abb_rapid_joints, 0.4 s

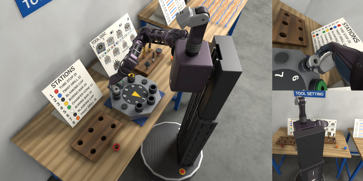R joints 55 46 -81 126 29 -71 61, 430 -69 928, 0 0 -100, 93 38 0, 34, tips 12 14 104, 20 61 106, 5 61 105, -8 36 47, -18 35 43. Torso joints 736. Base. Camera 259 763 1997, 3 -61 -79, -100 -6 1
MoveAbsJ [55.1,46.3,-80.7,126.2,29.4,-70.6,60.8], vmax, fine, tool0;
g_MoveTo 34.3;
Set_thumb [12.1,13.8,104.4];
Set_index [19.9,60.7,105.5];
Set_middle [5.2,60.7,105.3];
Set_ring [-8.2,36.1,46.7];
Set_little [-18.4,34.9,43.1];
Set_torso [736.0];
Set_base [0.0,0.0,0.0];

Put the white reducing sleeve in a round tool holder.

MoveAbsJ [53.9,46.3,-81.1,125.0,28.3,-68.8,60.3], vmax, fine, tool0;
g_MoveTo 19.2;
Set_thumb [14.1,41.0,97.3];
Set_index [18.1,46.0,101.6];
Set_middle [4.9,46.9,100.3];
Set_ring [-8.4,35.4,47.3];
Set_little [-17.8,34.1,43.7];
